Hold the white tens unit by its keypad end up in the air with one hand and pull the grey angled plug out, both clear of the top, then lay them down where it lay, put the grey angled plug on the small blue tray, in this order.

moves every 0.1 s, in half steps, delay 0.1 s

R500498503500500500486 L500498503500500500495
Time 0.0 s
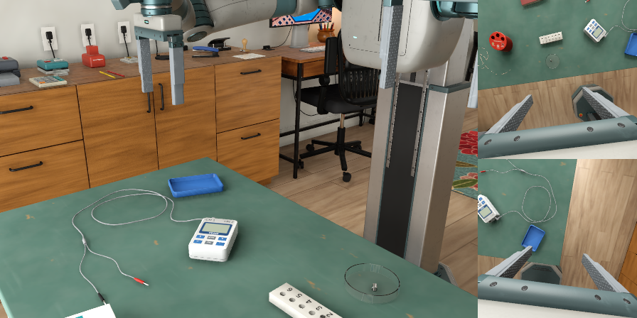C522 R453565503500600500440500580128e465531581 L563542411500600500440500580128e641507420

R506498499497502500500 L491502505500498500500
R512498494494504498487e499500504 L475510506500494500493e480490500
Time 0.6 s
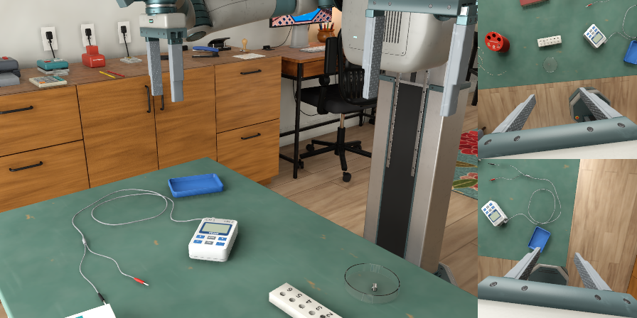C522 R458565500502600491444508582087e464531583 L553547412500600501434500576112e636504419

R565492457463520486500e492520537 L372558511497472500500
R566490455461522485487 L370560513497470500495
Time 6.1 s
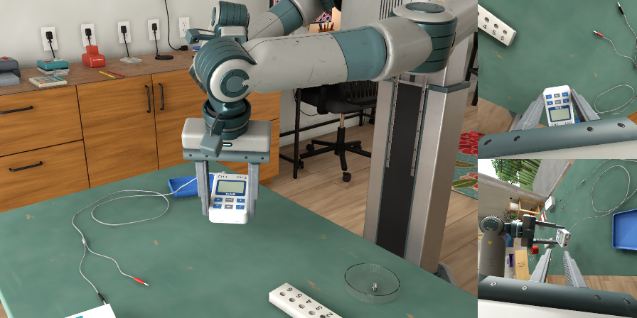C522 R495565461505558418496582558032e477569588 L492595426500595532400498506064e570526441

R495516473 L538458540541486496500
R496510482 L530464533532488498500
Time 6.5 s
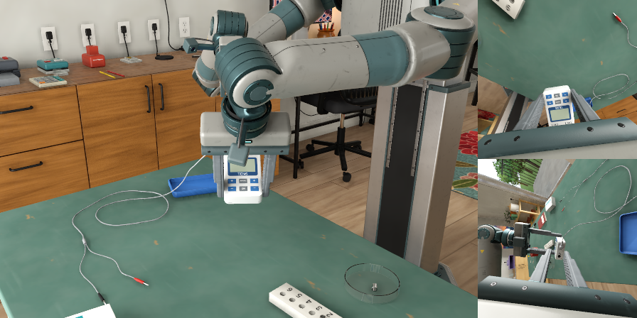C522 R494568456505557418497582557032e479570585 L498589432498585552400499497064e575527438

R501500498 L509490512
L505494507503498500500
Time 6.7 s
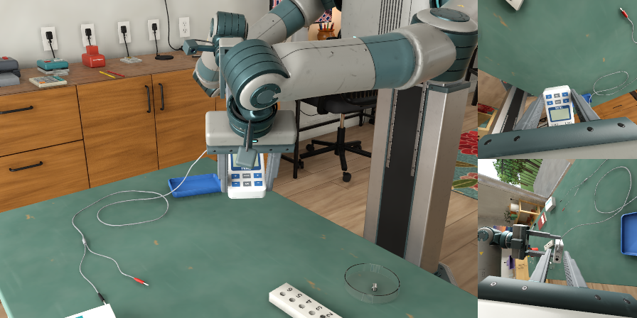C522 R494568455505557418497582557032e480570585 L499587433497583556400500495064e576528438

hold
hold
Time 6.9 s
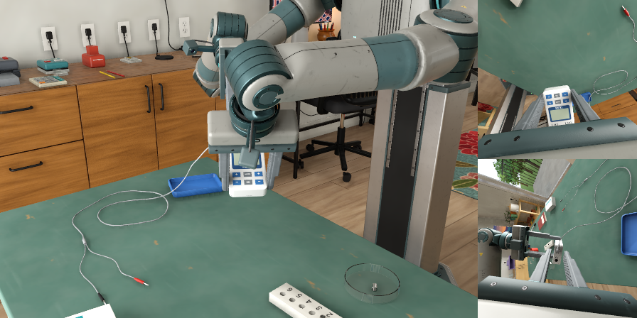C522 R494569455505557418497582557032e480570585 L499587434496582557400500494064e577528437

hold
hold
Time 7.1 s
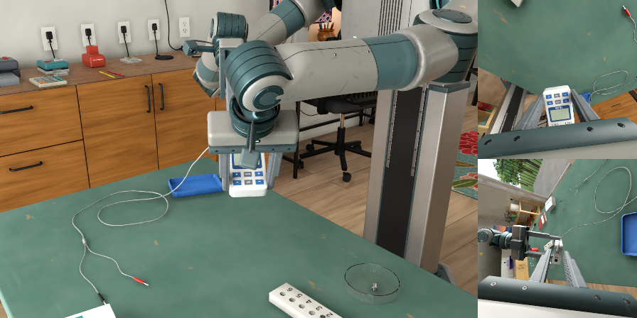C522 R494569455505557418497582557032e480570585 L499587434497582557400500494064e576528437

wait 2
R499496504 L502496507
hold
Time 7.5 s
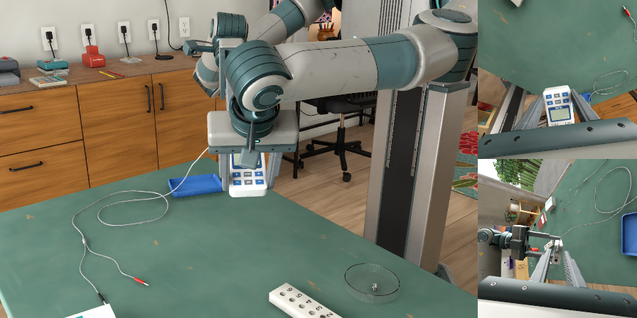C522 R494569455505557418497582557032e480570585 L499587434497582557400500494064e576528437

hold
L502496504
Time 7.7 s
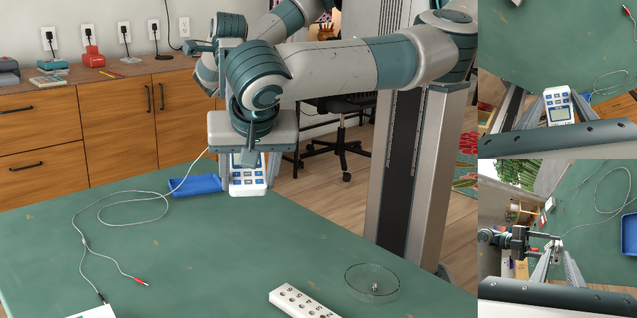C522 R494569455505557418497582557032e480570585 L499587434497582557400500494064e577528437

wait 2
R502504494
R503510487
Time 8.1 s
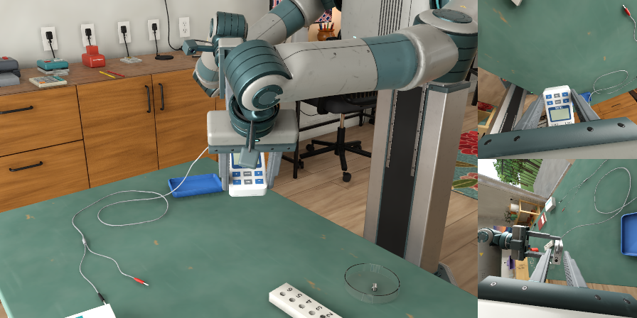C522 R494569455505557418497582557032e480570585 L499587434497582557400500494064e576528437

R503518477
R504520472
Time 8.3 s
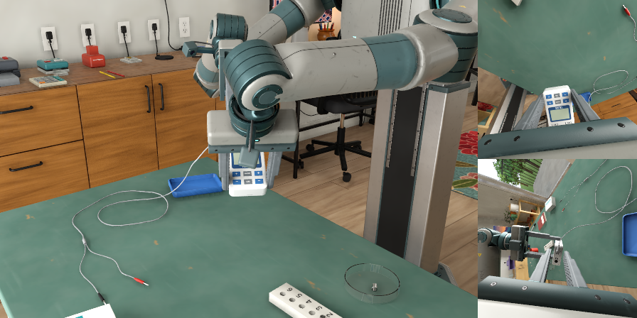C522 R494570454505557418497582557032e480570584 L499587434497582557400500494064e576528437

R504518475
R504512482500500500500
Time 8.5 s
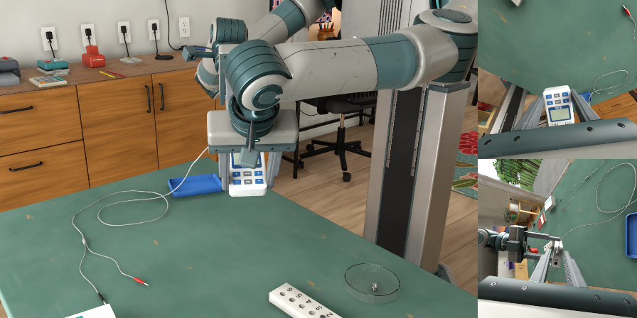C522 R494572451505557418497582557032e481571583 L499587434497582557400500494064e576528437

R500506490
hold
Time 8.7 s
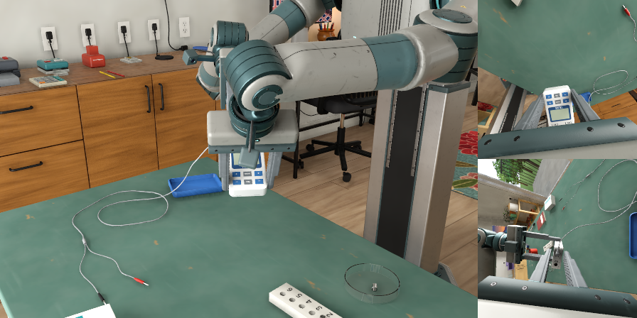C522 R494573449505557418497582557032e482571581 L499587434497582557400500494064e576528437

R500498500500500500500
R500498503500500500468
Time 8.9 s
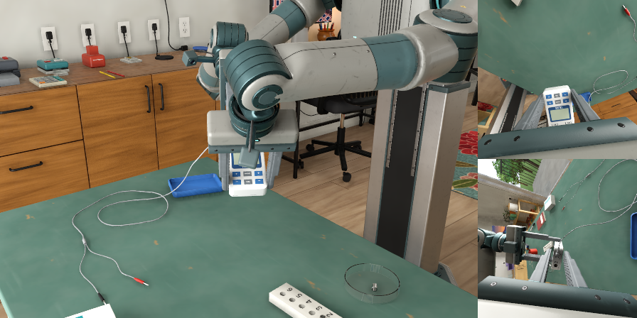C522 R494573449505557418497582557032e482571581 L499587434497582557400500494064e576528437

hold
hold
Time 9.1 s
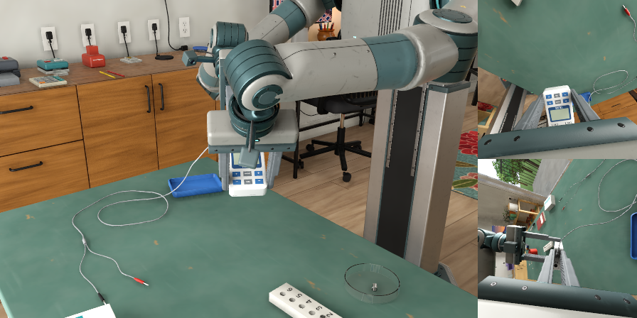C522 R494573449505557418497582557008e482571581 L499587434497582557400500494064e576528437

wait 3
R501492511e491492505
R500484520
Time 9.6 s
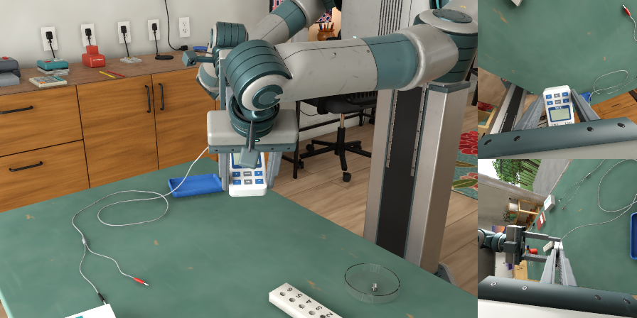C522 R494573449505557418497582557008e482571581 L499587434497582557400500494064e576528437

R499478530
R499472537
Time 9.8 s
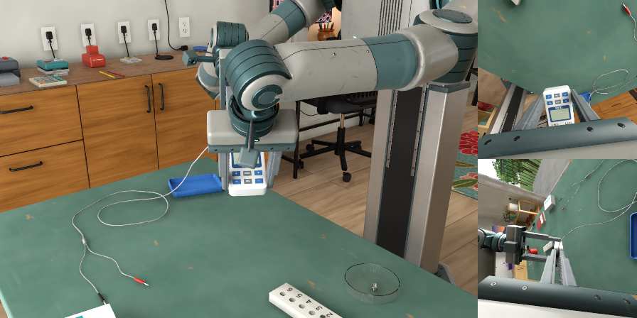C522 R494573450505557418497582557008e482570581 L499586435497582557400500495064e576528437

R499472537
R501478531
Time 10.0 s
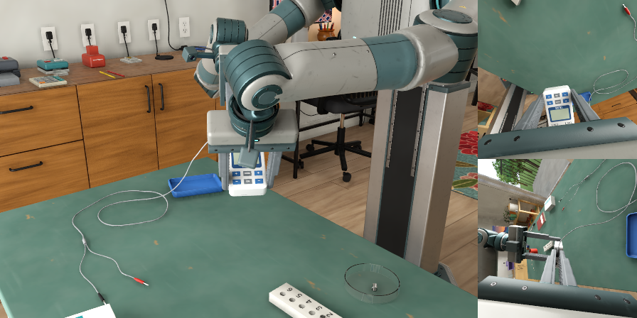C522 R494571452505557418497582557008e480570583 L499587434497582557400500494064e576528437

R500486523
hold
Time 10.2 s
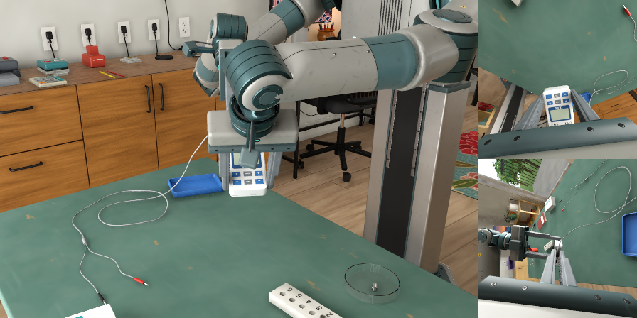C522 R494569455505557418497582557008e479569585 L499587434497582557400500494064e576528437

hold
hold
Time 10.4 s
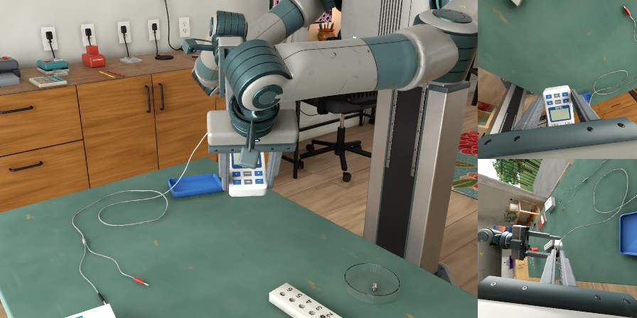C522 R494568456505557418497582557008e479569586 L499587434497582557400500494064e576528437

hold
R495502509504500501500 L498502499496502502500
R489510517510500500500 L492508494489506501500
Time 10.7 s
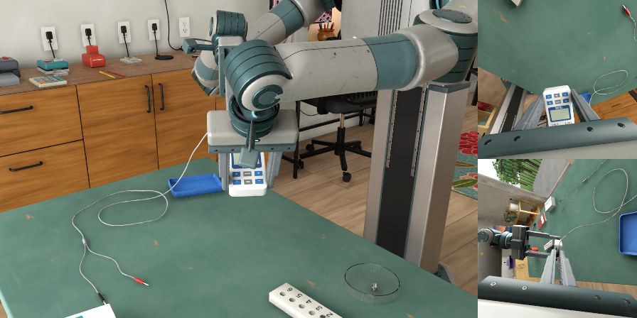C522 R494568456505557418497582557008e479569586 L499587434497582557400500494064e576528437

R477524533520500500500 L482520484479510501500
R466536547529500502500 L474530475468514502500
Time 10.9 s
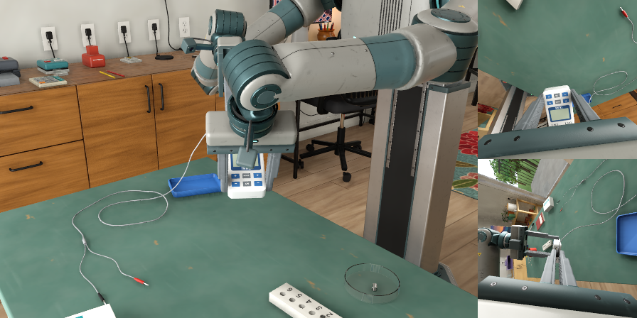C522 R493569457505560420497580560008e478569586 L498588433497584555400499496064e576528438

R456546559536500503500 L466538468459516504500
R454552565540500504500 L464540462456518504500
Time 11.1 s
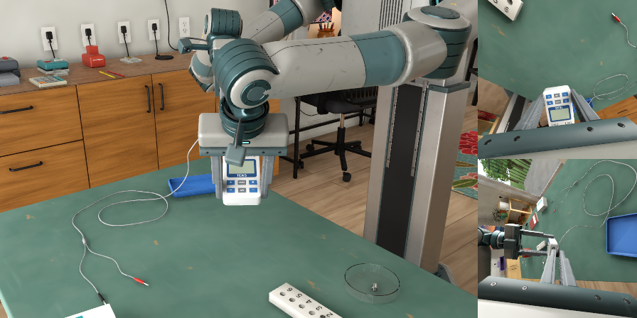C522 R490572461504566425496575566008e477567587 L496591431499588547400499500064e573527439

R455556567542500502500 L462540460453518504500
R455560567543500503500 L464540459453518504500
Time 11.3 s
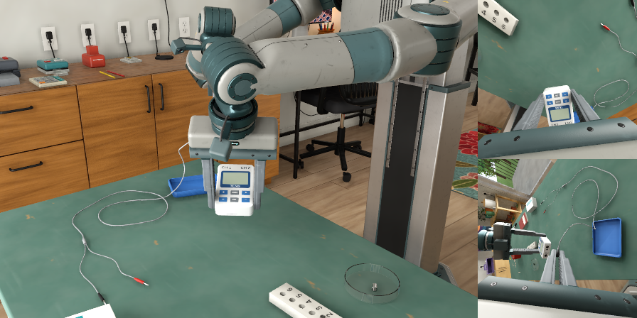C522 R486577466504574433496567574008e474564588 L493594427500593536400498505064e570526441

R458564564544500502500 L462540460453520504500
R460566560544498502500 L462540460456520504500
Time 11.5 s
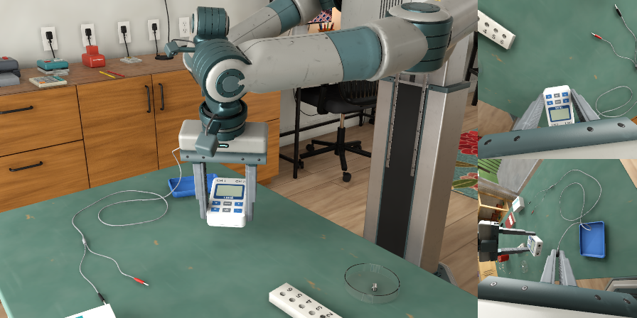C522 R482582471503581442495558581008e473561588 L490598424501597523401498510064e568526443

R466568557542500502500 L466542466462516503500
R469564549539500502500 L474546475469512504500
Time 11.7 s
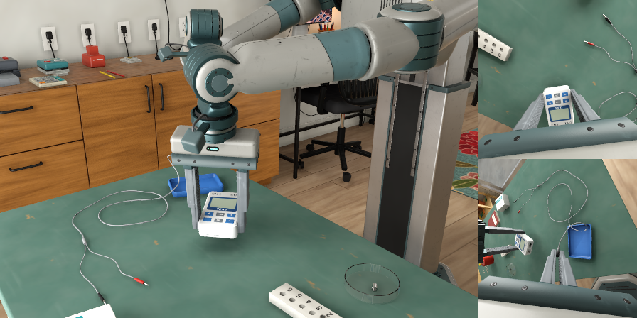C522 R479588476503588453495548588008e472559588 L486601420501599512401499516064e565526445

R478552538530500503500e498482483 L485542486480508502500
R486536525522500502500 L495534493
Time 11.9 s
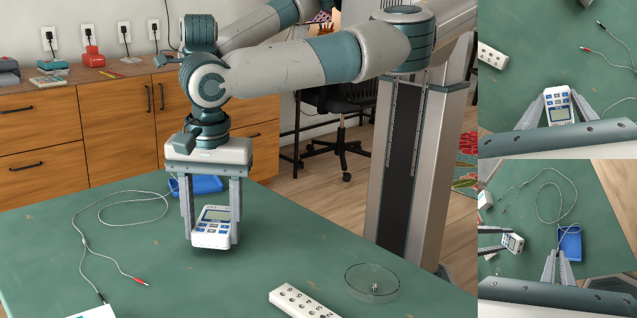C522 R476593480503592462495538592008e471558587 L484605418501600503402500520064e563527447

R493520515513500503500 L501520498
R498510509
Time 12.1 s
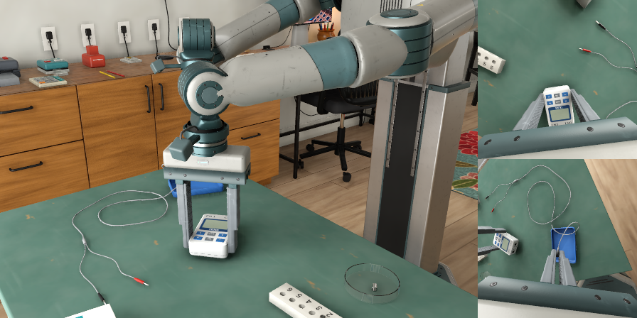C522 R475596482502595468494532594008e471556586 L483608417500600500402500521064e563528448

hold
hold
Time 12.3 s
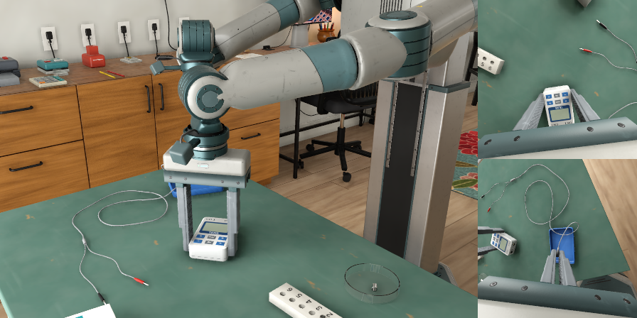C522 R475597482502595469494531595008e471556585 L483609417500600500402500521064e563529448

hold
L503498502
hold
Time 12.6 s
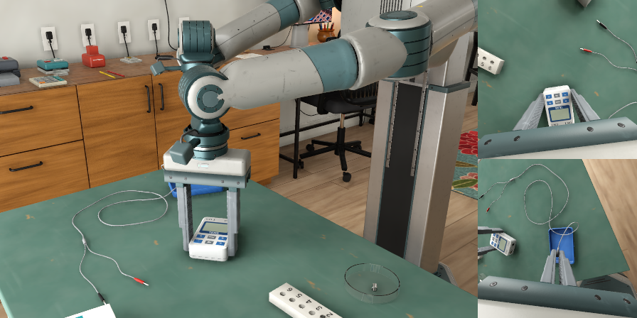C522 R475597482502595469494531595008e471556585 L483609417500600500402500521064e563529448

hold
hold
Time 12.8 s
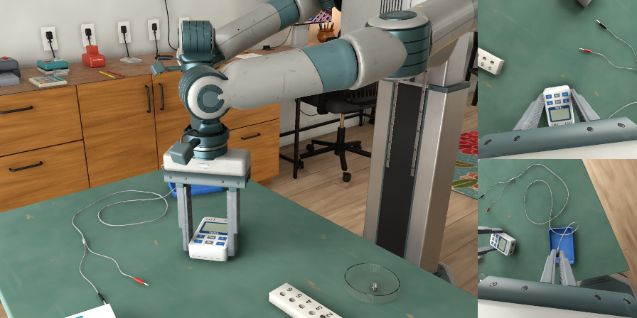C522 R475597482502595469494531595008e471556585 L483609417500600500402500521064e562529448

hold
hold
R500498500
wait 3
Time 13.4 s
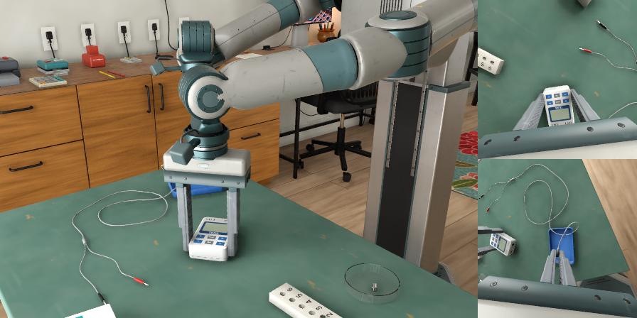C522 R475598482502595469494531595008e471556585 L483609417500600500402500521064e562529448

R502506501 L503498505500500500528
R502514501 L503496505
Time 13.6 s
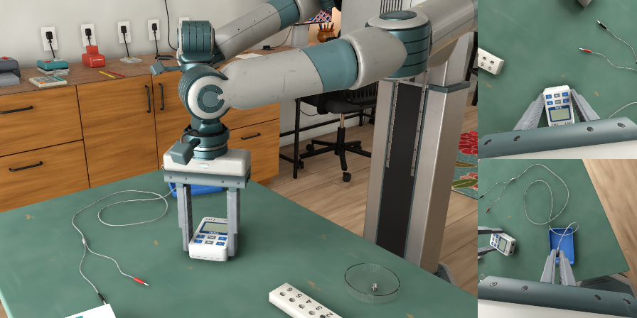C522 R475597482502595469494531595008e471556585 L483609417500600500402500521064e562529448

R500528503 L505482504
R500534503 L506460502
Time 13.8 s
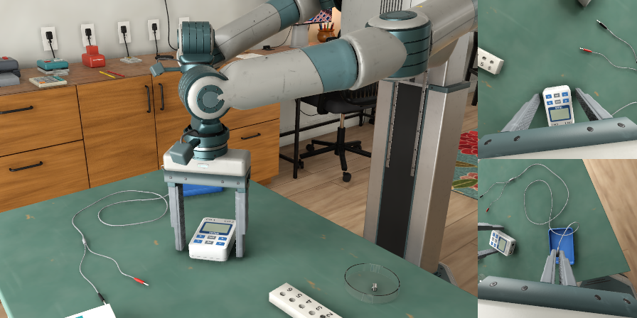C522 R475598482502595469494531595008e471556585 L483609417500600500402500521092e563529448

R500534503 L511424499
R502528501 L525396494
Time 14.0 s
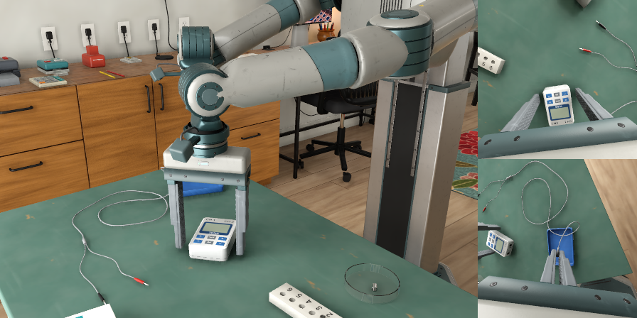C522 R474601482502595469494531595008e472558586 L483607417500600500402500521092e563528447

R503520502 L548388484
R502514501 L571396474
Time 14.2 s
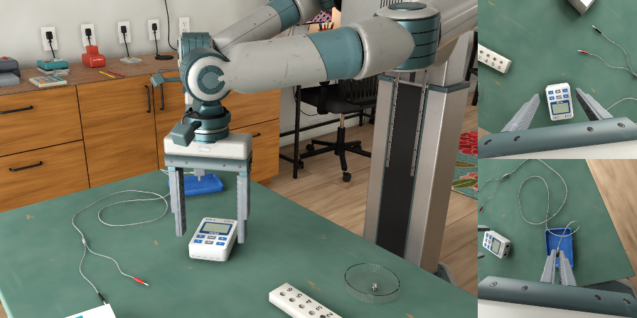C522 R474604482502595469494531595008e472559586 L484600417500600500402500521092e566524445

R502508501 L574422474
L559448480
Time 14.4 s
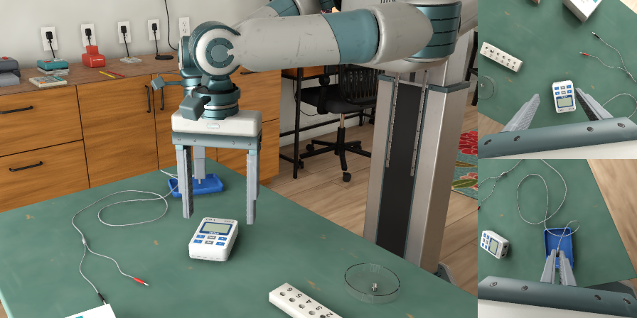C522 R475606482502595469494531595008e473560586 L489591415500600500402500521092e572519439

L536470490
L519484495
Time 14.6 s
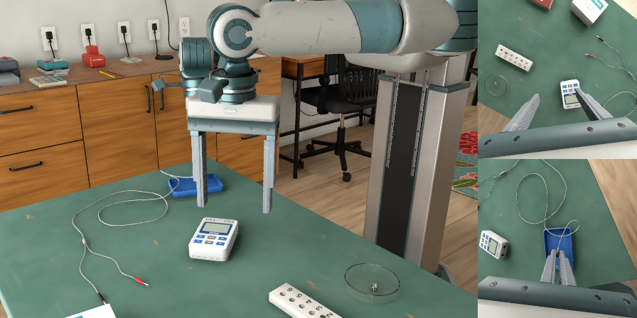C522 R475606482502595469494531595008e473560586 L495586413500600500402500521092e578517435

L510492500
hold
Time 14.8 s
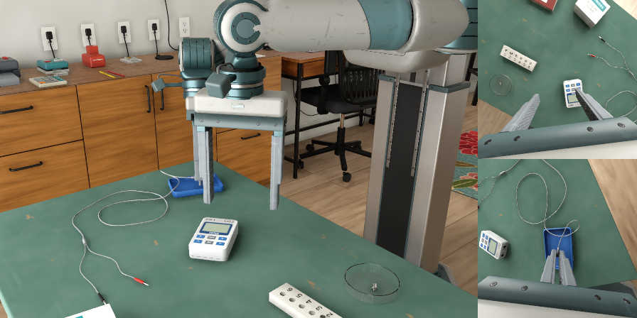C522 R475606482502595469494531595008e473560586 L497585412500600500402500521092e580516434

hold
hold
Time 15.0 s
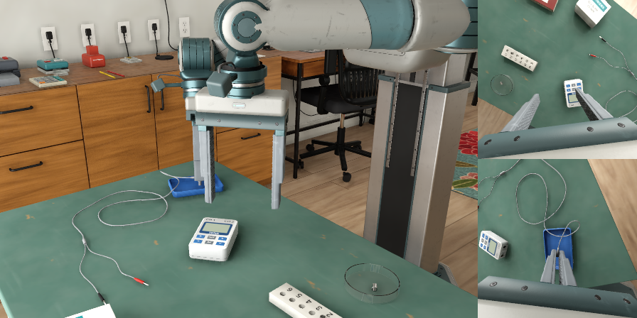C522 R474606482502595469494531595008e473560586 L497585412500600500402500521092e580516434

hold
R500498503498500499520
hold
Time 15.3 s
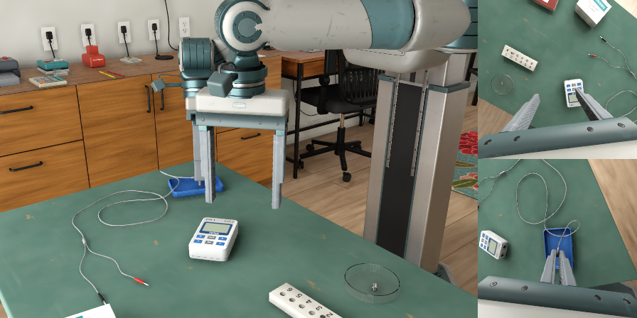C522 R475606482502595469494531595008e473560586 L497585412500600500402500521092e580516434

hold
R502498501500500500500
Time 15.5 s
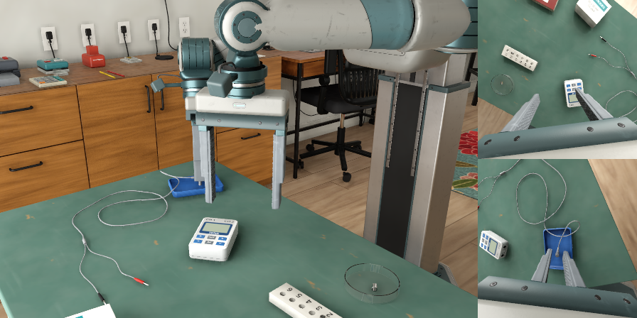C522 R474606482502595469494531595028e473561586 L497585412500600500402500521092e580516434

R502490504
R501478508
